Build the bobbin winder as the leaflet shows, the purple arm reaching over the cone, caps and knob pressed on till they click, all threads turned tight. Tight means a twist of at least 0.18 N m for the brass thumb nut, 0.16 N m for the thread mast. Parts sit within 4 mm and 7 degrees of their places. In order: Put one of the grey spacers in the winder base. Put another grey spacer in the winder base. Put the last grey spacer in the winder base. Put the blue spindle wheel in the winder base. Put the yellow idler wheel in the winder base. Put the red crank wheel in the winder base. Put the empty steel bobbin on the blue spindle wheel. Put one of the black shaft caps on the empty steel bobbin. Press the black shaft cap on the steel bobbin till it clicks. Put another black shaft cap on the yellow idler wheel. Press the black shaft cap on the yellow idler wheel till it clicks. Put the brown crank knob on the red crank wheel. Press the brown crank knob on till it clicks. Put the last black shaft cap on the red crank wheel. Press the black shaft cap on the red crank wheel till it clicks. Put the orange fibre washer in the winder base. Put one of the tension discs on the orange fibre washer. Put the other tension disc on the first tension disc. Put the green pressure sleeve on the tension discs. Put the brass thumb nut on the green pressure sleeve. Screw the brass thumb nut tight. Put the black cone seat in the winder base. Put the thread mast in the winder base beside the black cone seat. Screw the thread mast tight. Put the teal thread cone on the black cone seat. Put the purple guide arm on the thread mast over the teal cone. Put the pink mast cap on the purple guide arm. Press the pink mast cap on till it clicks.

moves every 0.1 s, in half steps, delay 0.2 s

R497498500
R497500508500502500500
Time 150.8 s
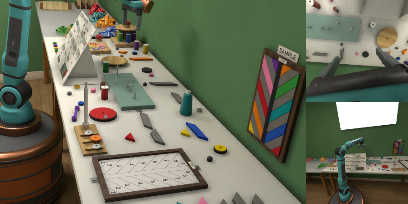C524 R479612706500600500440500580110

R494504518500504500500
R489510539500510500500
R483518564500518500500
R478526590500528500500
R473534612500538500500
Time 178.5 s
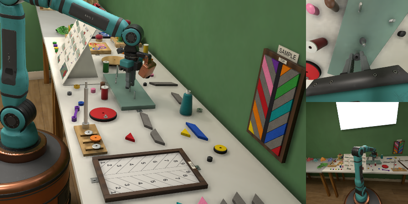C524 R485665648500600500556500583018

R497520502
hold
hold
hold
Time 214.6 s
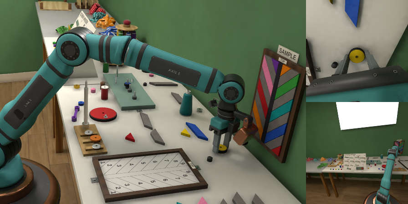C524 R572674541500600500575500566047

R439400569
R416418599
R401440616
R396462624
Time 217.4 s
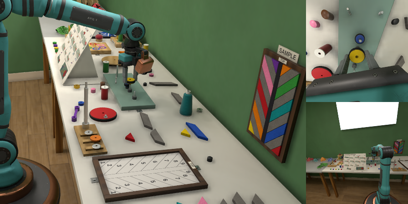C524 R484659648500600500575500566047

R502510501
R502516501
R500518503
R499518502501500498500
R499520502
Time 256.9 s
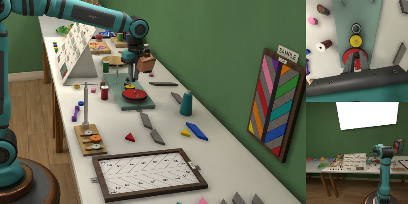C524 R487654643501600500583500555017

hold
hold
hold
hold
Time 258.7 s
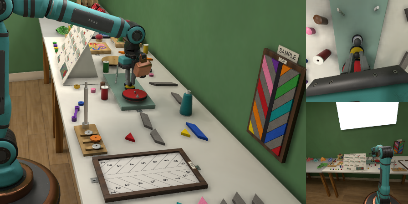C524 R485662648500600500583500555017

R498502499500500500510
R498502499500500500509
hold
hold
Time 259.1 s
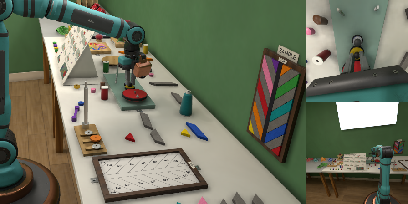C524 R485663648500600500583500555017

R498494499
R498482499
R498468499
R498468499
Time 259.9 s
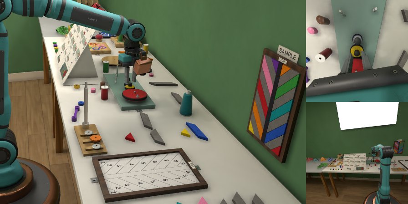C524 R485659648500600500583500555026

hold
hold
hold
hold
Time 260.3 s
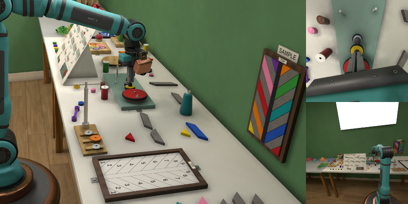C524 R485659648500600500583500555000

R498504499
R498510499
R497518501
R497522501
R497526501
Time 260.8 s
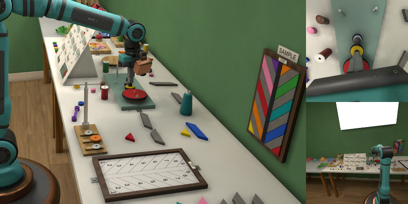C524 R485660648500600500583500555000

R500534500
R498538499
R497542501
R497544501
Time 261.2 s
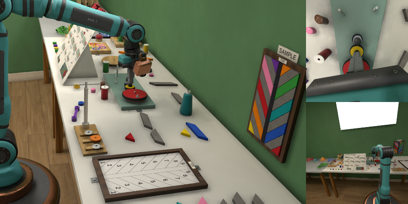C524 R485661648501600501583499555000

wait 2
R497532501
R497518501
R494492501499494502500
R491468503499484502500
R472452510500462500500
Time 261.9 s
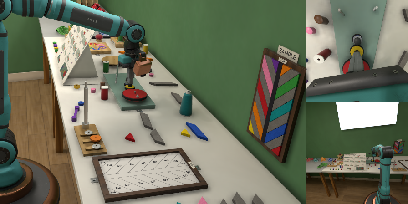C524 R485661648501600500583499555000

R452446513500442500500
R438458518500424500500
R436476519500416500540
R436486521500412500540
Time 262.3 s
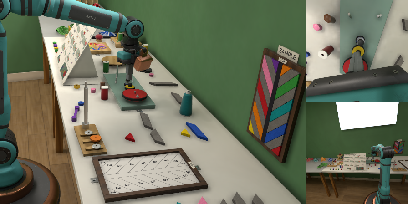C524 R482655649500600500573500568000

R437494521500412500540
R438496520500412500540
R439500519500412500540
R441506519500412502540
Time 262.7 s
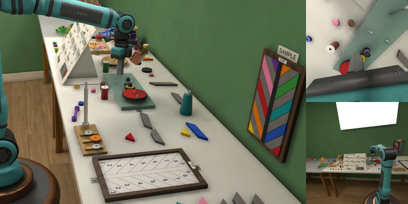C524 R472652652500600500533500594000

R440512520500414502540
R443522518500420502525
R449530516502428500500
R461534512502442501500
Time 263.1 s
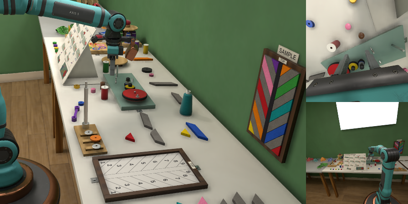C524 R462653656500600499484501599057

R471538508502456501500
R484536505500472500500
R490530501
R496518500
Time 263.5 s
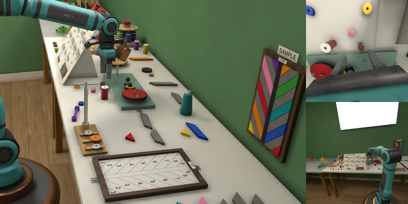C524 R455659658500600500450500587063

hold
hold
hold
hold
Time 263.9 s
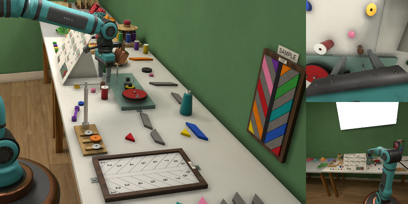C524 R454663659500600500445500583063

R498506499
R498514499
R498526499
R498534499
R498538499
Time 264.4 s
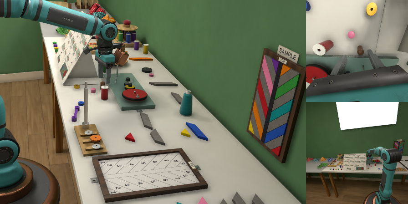C524 R454665659500600500445500584063

R498538499
R498532499
R498522499
R498512499
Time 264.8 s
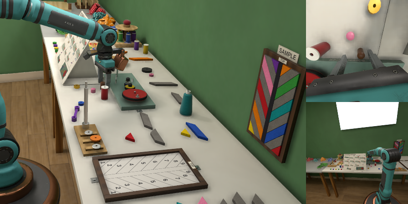C524 R454671659500600500445500584063

hold
R498500499
R498498499503500499460
R498498499502500501460
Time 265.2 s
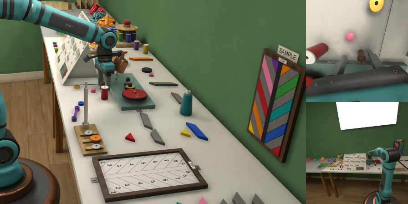C524 R454673659500600500445500584063

R498498499500500500460
R498498499500500500460
hold
hold
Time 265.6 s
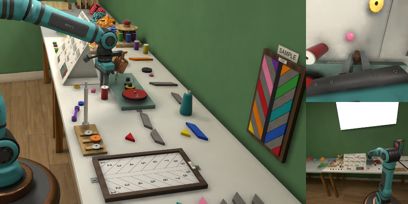C524 R454673658500600500445500584021

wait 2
R498486499
R501468498500498500500
R503436495500494500500
R510408488500488500500
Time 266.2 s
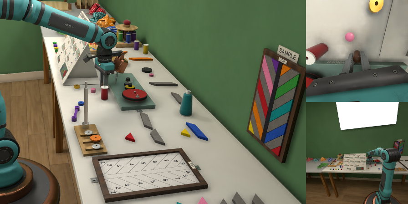C524 R454673658500600500445500584021

R532392466500480500500
R558394441500472500500
R583416417500464500500
R600440401498458499500
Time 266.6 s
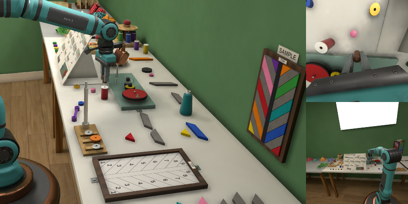C524 R456661657500600501441500581021

R609466393499456499500
R610484390499456499500
R609496391499460498500
R603506398499464498500
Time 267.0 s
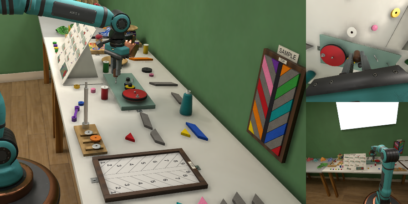C524 R470650643500600501425499566021

R589512410499472498500
R573518427497480499500
R550520449
R530520471
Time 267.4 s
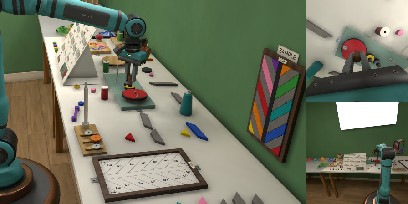C524 R487650626500600501413499549021

R513514487
hold
hold
hold
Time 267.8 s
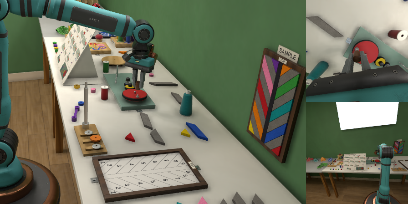C524 R494653620500600500411500545021

hold
hold
R496498500
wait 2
R496506502
R497514504
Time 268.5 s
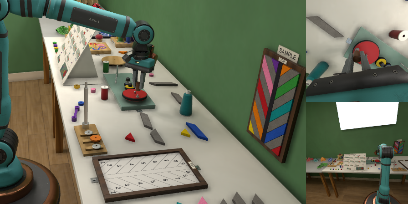C524 R494654619500600500411500545021

R497520504
R496522502502500499500
R496522502
R496520500
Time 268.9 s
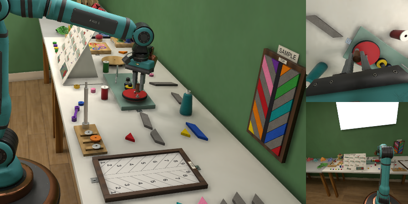C524 R494656620500600500411500545021

R498518501
R497516499
R498512501
R496512502
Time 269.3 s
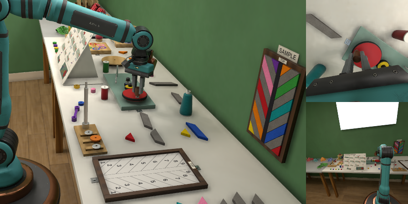C524 R494660620500600500411500545021

hold
hold
hold
R497500504500500500510
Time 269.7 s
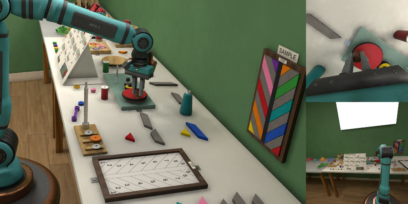C524 R494661620500600501411500545021

hold
hold
hold
R497494499
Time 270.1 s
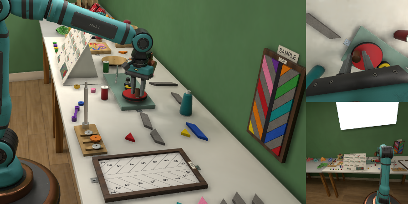C524 R494662620500600501411500545031

R497480499
R497464499
R497452499
R497450499
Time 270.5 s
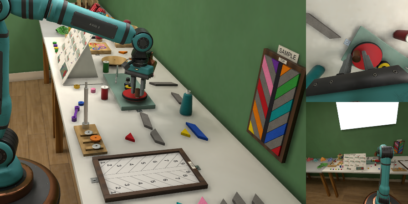C524 R494661620500600501411500545031

R497464499
R498478501
hold
hold
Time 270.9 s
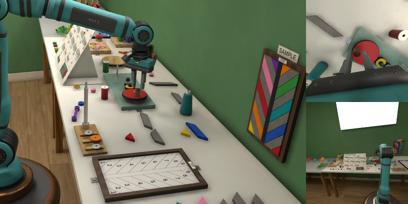C524 R494654620500600501411500545031

hold
R497498499500500500469
hold
hold
hold
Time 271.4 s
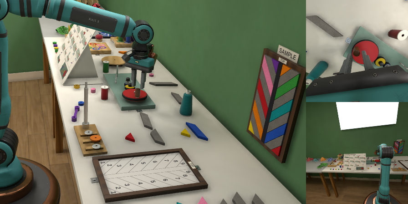C524 R494653620500600501411500545020

R498500501
R498506501
R498514501
R498522501
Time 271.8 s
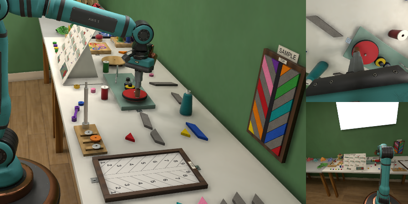C524 R494654620500600501411500545000

R497526499
R497530499
R497536499
R498542501
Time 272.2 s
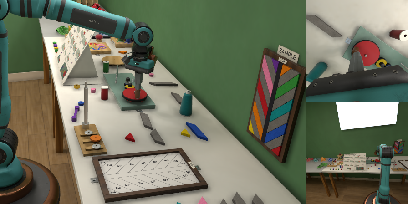C524 R494655620500600501411500545000

R497542499
hold
hold
R498528501
R498512501
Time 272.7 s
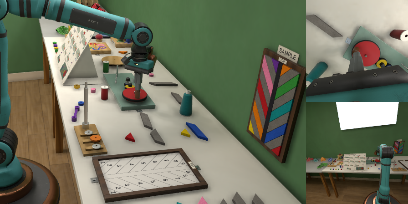C524 R494656620501600501411501545000

R498476501
R497436499
R497390499500500500500
R494362496
R495368498
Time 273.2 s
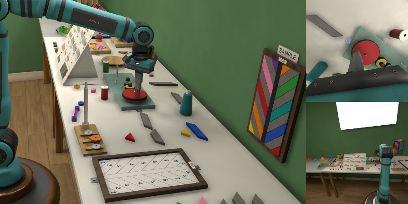C524 R494654620500600500411500545000

R497392499
hold
R498474501
R498498501
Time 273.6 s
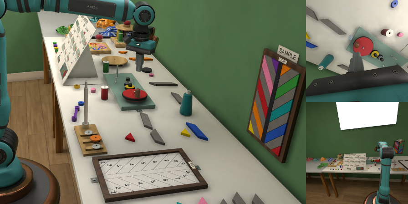C524 R494633620500600501411500545000

R498504501
hold
hold
hold
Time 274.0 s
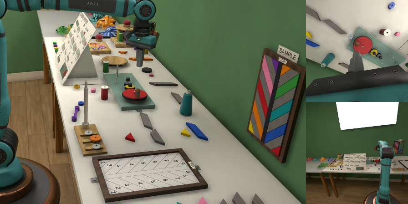C524 R494630620500600500411500545000

hold
B501504500
B504511500
B507520500
B509529500
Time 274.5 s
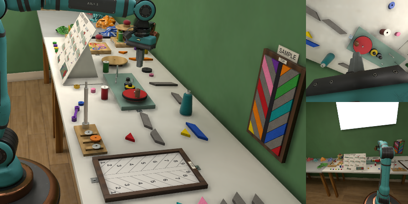C524 R494631620500600501411500545000

B511537501
B514545501
B516551501
B518557501
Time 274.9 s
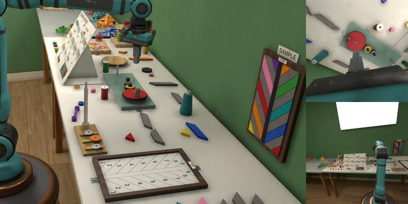C524 R489630633500600501411500545000

B520562501
B521567501
B522570501
B523572501
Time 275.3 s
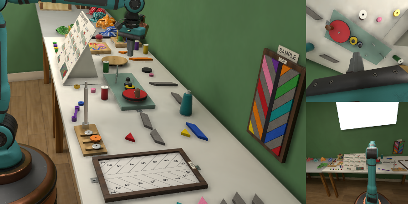C524 R481630656500600501410500545000

B523573501
B523574501
B523573501
B523571501
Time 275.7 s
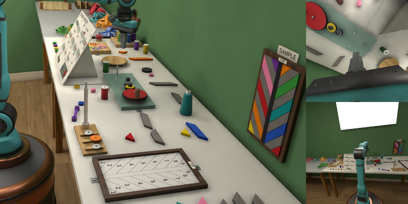C524 R471631685500600500410500544000

B521567501
B520563501
B518558501
B517553501
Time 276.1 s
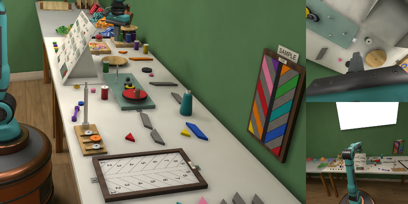C524 R461631713500600500410500544000

B514547501
B512539501
B510531501
B508522500
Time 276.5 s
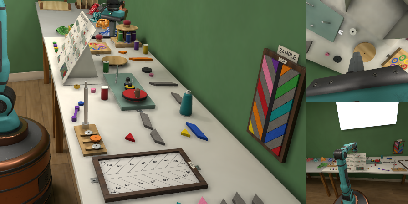C524 R453630734500600500410500544000

B505514500
hold
hold
hold
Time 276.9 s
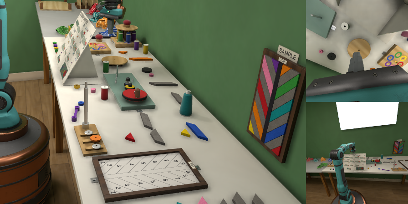C524 R451630743500600500410500544000

hold
hold
R497498512500498500500
R496496529500494500500
R495496563500486500500
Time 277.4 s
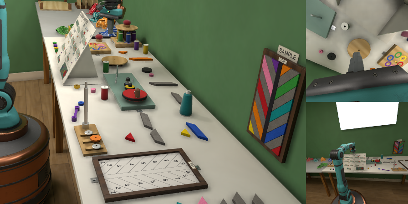C524 R451631742500600500410500544000

R493496592500478500500
R492496624500468500500
R490496643500462500500
R489494653500454500500
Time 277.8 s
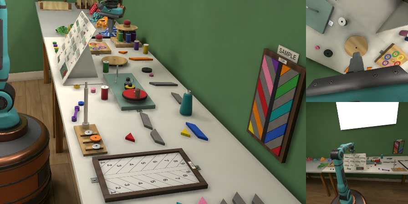C524 R450630750500600500408500538000

R488494656502450499500
R491494654502446500500
R489496651502444500500
R492496649500440500500
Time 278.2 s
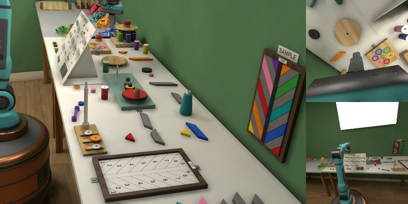C524 R449630773500600500401500516000

R492496648500438500540
R494496646502438500540
R496494643502438500539
R496494642502436501500
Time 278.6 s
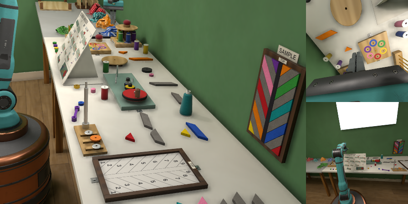C524 R448630798500600499401500483012

R498494642502436501500
R500496643500436500500
R501496642500436500500
R503496642500436500500
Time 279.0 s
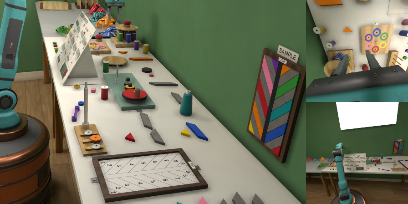C524 R448629821500600500414500450051

R506494641502436501500
R510494642501438501500
R514494641501438502500
R519498642500440500500
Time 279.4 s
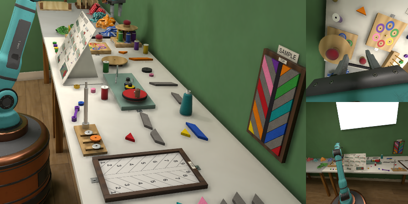C524 R449629844500600499437500422051

R522502643502442499500
R525522640502444499500
R526544633502446499500
R525580616500448500500
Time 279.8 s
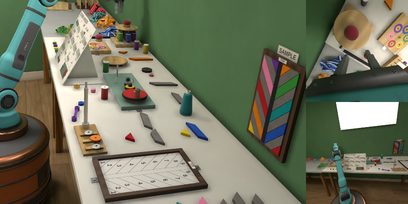C524 R451628868500600499467499406051

R522606596500452500500
R516626569500458500500
R510632544502464500500
R505620524502476500500
